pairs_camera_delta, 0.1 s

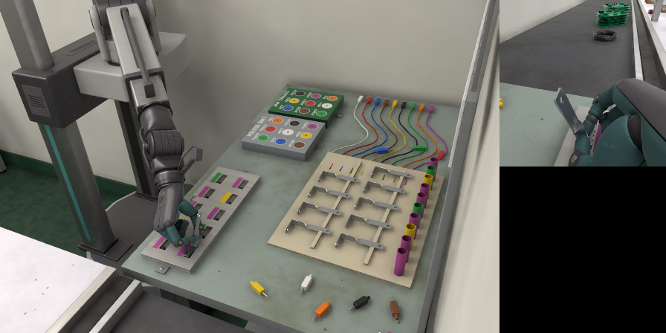R -113 164 992, 60 78 19, -48 54 -69, 0, tips 18 41 103, 21 52 102, 7 33 70, -8 29 64, -17 31 56. Base. Camera 1517, -7 -82 -57

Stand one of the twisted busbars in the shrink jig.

position x=+1 y=+1 z=+0 thumb thumb_x=+2 thumb_y=+11 thumb_z=-8 index index_x=+1 index_y=-8 index_z=-6 middle middle_x=+0 middle_y=+0 middle_z=+1 ring ring_x=+0 ring_y=+0 ring_z=-1 little little_x=+1 little_y=+0 little_z=+1 | base forward=+0 left=+0 turn_left=+0.0
